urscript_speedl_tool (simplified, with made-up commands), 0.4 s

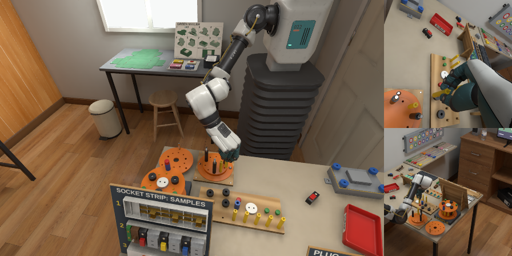R 101 517 449, -1 100 0, 79 1 -62, 3, tips 15 37 125, 24 56 125, 6 54 125, -10 43 56, -22 42 51. Base. Camera 685, -2 65 76, 100 4 0

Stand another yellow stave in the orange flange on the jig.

speedl(in_tool([0.108, -0.059, 0.085, -0.01, -0.01, -0.46]), a=5)
rq_move(255)
set_thumb([0.000, 0.000, 0.000])
set_index([0.000, 0.000, 0.000])
set_middle([0.000, 0.000, 0.000])
set_ring([0.000, 0.000, 0.000])
set_little([0.000, 0.000, 0.000])
set_base([0.000, 0.000, 0.000])
